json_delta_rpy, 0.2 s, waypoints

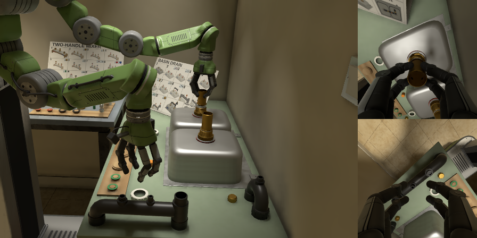R 427 -340 186, 0 0 -100, -75 66 0, 38, tips 18 -27 146, 18 27 146, -18 27 147, -18 -27 146. L 646 231 225, 0 0 -100, 91 -41 0, 13, tips 19 13 146, 18 -15 146, -18 -16 146, -18 16 146. Base. Camera 499 -1053 637, 4 92 -38, 100 -2 5

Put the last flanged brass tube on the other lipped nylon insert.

{"right": {"position": {"x": -0.4, "y": 0.0, "z": 0.2}, "rotation": {"roll": 0.0, "pitch": -0.1, "yaw": 0.0}, "thumb": {"thumb_x": 0.6, "thumb_y": -0.9, "thumb_z": 0.1}, "index": {"index_x": 0.0, "index_y": 0.6, "index_z": -0.1}, "middle": {"middle_x": 0.0, "middle_y": -0.1, "middle_z": 0.1}, "ring": {"ring_x": 0.0, "ring_y": -0.9, "ring_z": 0.5}}, "left": {"position": {"x": 0.1, "y": 0.6, "z": -6.9}, "rotation": {"roll": 0.0, "pitch": -0.2, "yaw": 0.0}, "grip": 0.00, "thumb": {"thumb_x": -0.5, "thumb_y": -10.9, "thumb_z": -4.4}, "index": {"index_x": 0.0, "index_y": 16.5, "index_z": -6.9}, "middle": {"middle_x": 0.0, "middle_y": 17.2, "middle_z": -7.1}, "ring": {"ring_x": 0.0, "ring_y": -16.7, "ring_z": -6.9}}}
